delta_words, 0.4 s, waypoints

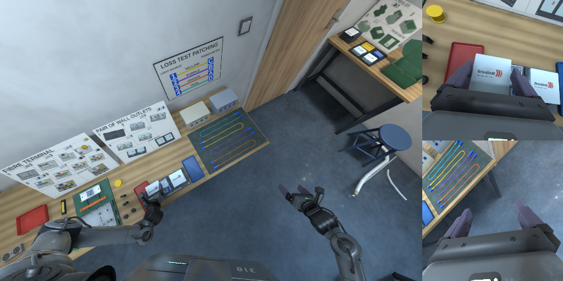R 402 773 44, -7 77 64, 99 14 -5, 94. L -348 928 41, -36 72 59, 85 0 52, 85. Base. Camera 994, 0 93 36, 100 0 0

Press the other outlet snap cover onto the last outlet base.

R left 1 tipaway 0 L right 5 down 3 near 4 tipaway 0 close 10 B500500500
